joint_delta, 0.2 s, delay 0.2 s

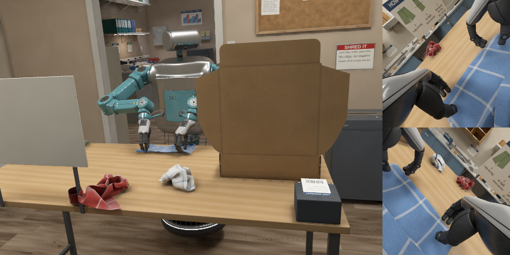R joints 70 31 -78 114 28 -82 71, 510 -77 26, 4 0 -100, 99 13 4, 29, tips 15 25 125, 21 69 125, 4 69 126. L joints 84 41 -93 114 37 -64 69, 521 114 27, 3 -1 -100, -96 28 -3, 30, tips 15 -24 125, 21 -70 126, 4 -70 125. Torso joints 256. Base. Camera 1922 568 536, -93 -27 -27, -26 96 -7

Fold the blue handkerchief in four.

R490499495492487511501501t500500500i500499500m500500500 L498496485492487512511501t500500500m500500500 T498 B500500500
